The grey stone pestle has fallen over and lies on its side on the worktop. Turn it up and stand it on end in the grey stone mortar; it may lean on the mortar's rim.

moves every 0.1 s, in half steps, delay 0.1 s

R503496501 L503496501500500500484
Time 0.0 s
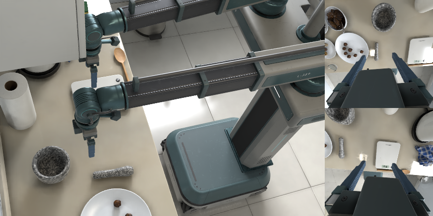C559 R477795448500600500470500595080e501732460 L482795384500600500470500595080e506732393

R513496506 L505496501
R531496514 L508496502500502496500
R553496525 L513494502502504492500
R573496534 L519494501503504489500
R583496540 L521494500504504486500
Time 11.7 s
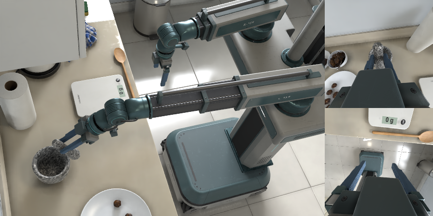C559 R541830478500600500470500595080e565767490 L457808385427565478472501596026e527767407

L471432494492498534500
L474430494492498534500
L476428495492498534500
L481430495493498532500
L486442496493498525500
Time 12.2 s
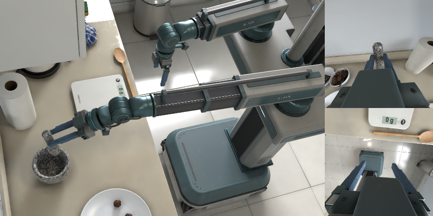C559 R541830478500600500470500595080e565767490 L450790383411537473470499595026e529767408

L492460498496498516500
L497476499
L502488499499500503500
hold
hold
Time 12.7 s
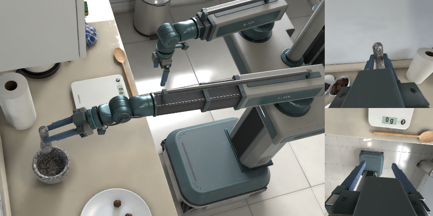C559 R541830478500600500470500595080e565767490 L448786383409529471470499595026e530767408

L504496502
R501506502e497508499 L504504502e500508500
R501518502e497520499 L503514501501500502500e499520498
R503530501e499532498 L503526501e499532498
R502540499e499538498 L503538501e499538498
R503548501e499542498 L503546501e497542499
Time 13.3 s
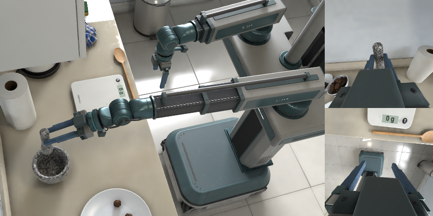C559 R541836478500600500470500595080e565773490 L449792383409529471470498595026e530773408

R503554501e500544500 L501552502e496544498
R503554501e500542500 L503548501e497542499
R501552502e497542499 L503542501e500542500
R501554502e497544499 L503544501e499544498
R503554501e499542498 L503544501e499542498
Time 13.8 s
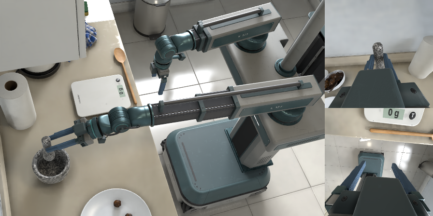C559 R541849479500600500470500595080e565786490 L448806383409531472470498595026e529786408

R502554499e499542498 L503544501e500542500
R503552501e499542498 L503542501e500542500
R503552501e500542500 L501542502e500542500
R503554501e498544501 L503544501e500544500
R501552502e497542499 L503542501e500542500
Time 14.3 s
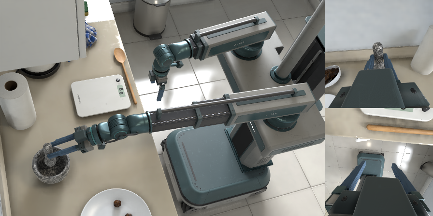C559 R541861478500600500470500595080e565799490 L448818383409531472470498595026e529799408

R501554502e497542499 L503542501e500542500
R502550499e499542498 L503540501e500542500
R502540499e499542498 L503530501e503542501
R501526502e498530501 L503518501e503530501
R501508502
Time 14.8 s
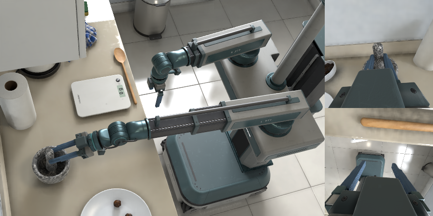C559 R541873478500600500470500595080e565810490 L448828383409529471470498595026e530810408

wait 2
R503498501
hold
L501496502
L501498502499500498500
L501502502
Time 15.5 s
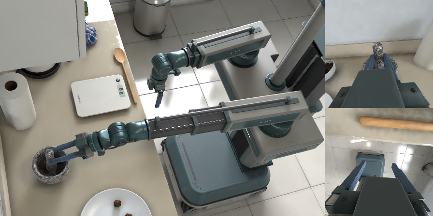C559 R541873478500600500470500595080e565810490 L448829383409529471470498595026e529810408

L498504501500500496500
L498504501
L498502501501500497500
L500502500501500497500
L499504498501500497500
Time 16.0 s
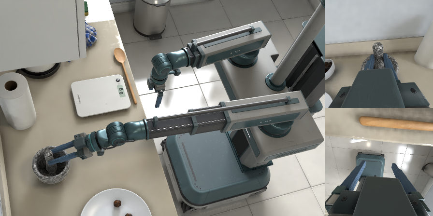C559 R541873478500600500470500595080e565810490 L448830383410532471470499595026e528810408

L503496501501500502500
hold
hold
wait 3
L503496501500500500522
hold
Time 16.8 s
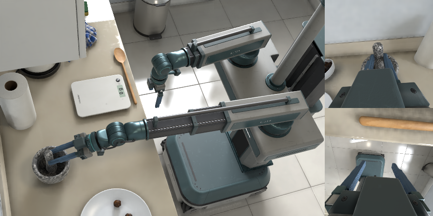C559 R541873478500600500470500595080e565810490 L448830383410532471470499595026e528810408

hold
hold
hold
hold
L512496505500500500532
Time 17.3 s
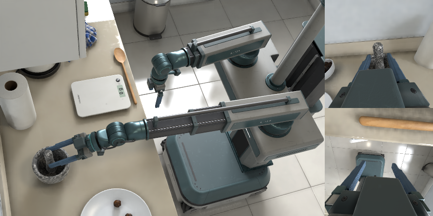C559 R541873478500600500470500595080e565810490 L448830383410532472470499595048e528810408

L531496510
L558496517
L581496525
L592496528
L589496527
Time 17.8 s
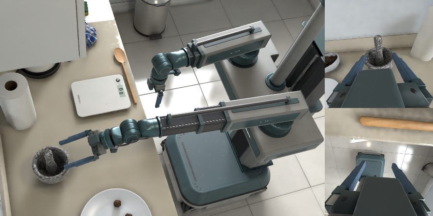C559 R541873478500600500470500595080e565810490 L464830388410532472470499595080e545810413

L567498519
L531498510
hold
hold
hold
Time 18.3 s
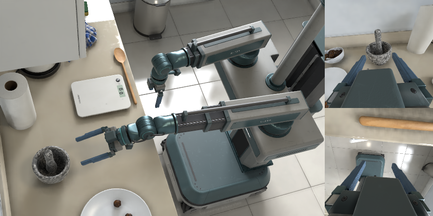C559 R541873478500600500470500595080e565810490 L473830391410532472470499595080e553810416

hold
hold
L504496500
hold
hold
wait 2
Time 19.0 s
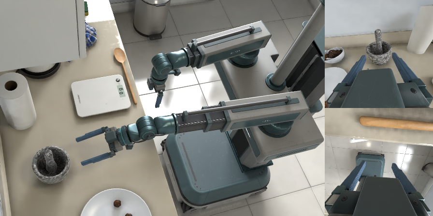C559 R541873478500600500470500595080e565810490 L473830391410532472470499595080e553810416

hold
hold
hold
hold
hold
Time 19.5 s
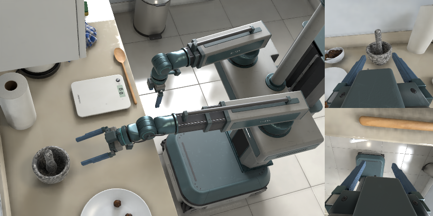C559 R541873478500600500470500595080e565810490 L473830391410532472470499595080e553810416

done
